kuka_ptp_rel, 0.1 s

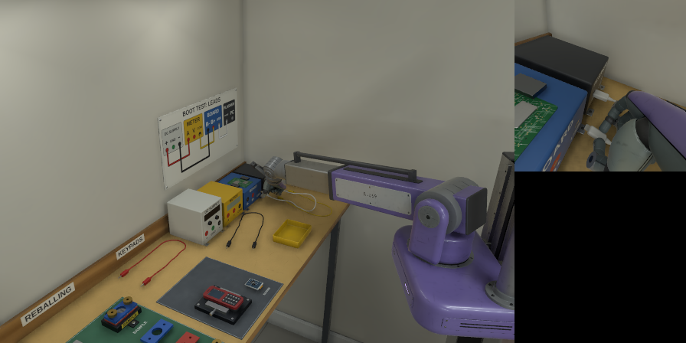R joints 47 79 193 -30 -52 91, 545 -605 22, 38 -9 -92, -43 -90 -8, 0, tips 18 36 104, 19 59 104, 7 33 70, -8 29 64, -17 31 57. Torso joints 689. Base. Camera 442 953 845, 8 -91 -41, -100 -9 0

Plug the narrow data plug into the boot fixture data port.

PTP_REL {A1 -0.11, A2 0.09, A3 2.7, A4 -0.02, A5 -0.13, A6 0.07}
